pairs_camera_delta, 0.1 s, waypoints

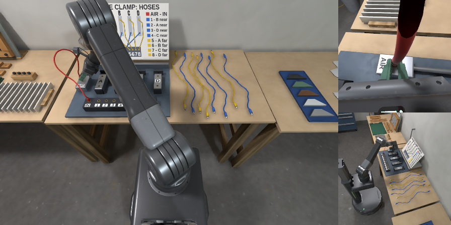R -495 -199 886, -71 50 49, -19 -81 56, 12. Base. Head 0 55. Camera 1514, 0 -57 -82

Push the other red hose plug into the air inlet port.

position x=+0 y=+5 z=+6 rotation rx=+0.0 ry=+0.2 rz=-0.1 grip=-12 | base forward=+0 left=+0 turn_left=+0.0 | head pan=+0.5 tilt=-0.3
